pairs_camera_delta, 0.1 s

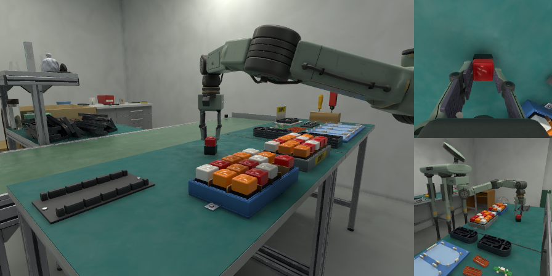R 14 -12 864, 0 98 22, 97 5 -22, 38. Base. Camera 241, 0 -98 -21

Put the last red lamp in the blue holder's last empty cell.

position x=+1 y=-7 z=-2 rotation rx=+0.1 ry=+0.0 rz=-0.1 grip=-37 | base forward=+0 left=+0 turn_left=+0.0
